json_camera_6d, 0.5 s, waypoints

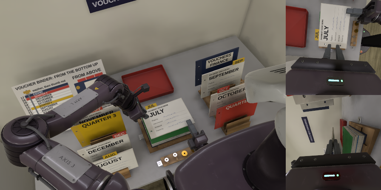R 207 126 1029, -33 -76 56, 9 57 82, 4. L 8 80 962, 46 39 80, 34 76 -56, 16. Base. Camera 1034, -9 -57 -82
{"right": {"position": [0.207, 0.126, 1.029], "rotation": [0.939, -0.322, 0.118, 0.092, 0.568, 0.818], "gripper": 0.004}, "left": {"position": [0.008, 0.080, 0.962], "rotation": [0.820, -0.529, -0.219, 0.337, 0.755, -0.562], "gripper": 0.016}, "base": [0.000, 0.000, 0.000]}

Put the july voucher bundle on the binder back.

{"right": {"position": [0.206, 0.135, 1.041], "rotation": [0.920, -0.392, 0.016, 0.210, 0.527, 0.823], "gripper": 0.000}, "left": {"position": [0.009, 0.080, 0.963], "rotation": [0.820, -0.529, -0.218, 0.337, 0.755, -0.563], "gripper": 0.016}, "base": [0.000, 0.000, 0.000]}
